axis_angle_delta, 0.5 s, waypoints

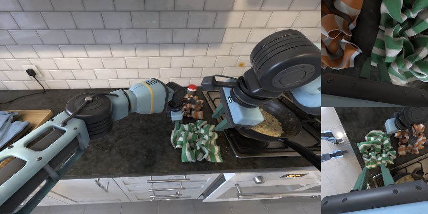R 380 -175 1138, 25 7 -97, 97 -6 25, 33. L 547 -88 925, -1 -15 -99, -100 1 1, 18. Base. Head 0 42. Camera 143 0 1410, 74 0 -67, 0 -100 0

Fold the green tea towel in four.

right position: 0.1 0.0 0.0
left position: -0.3 0.0 -0.6; rotation: 0.99 -0.15 0.00 0.2; gripper: 1.0
base: 0.0 0.0 0.0
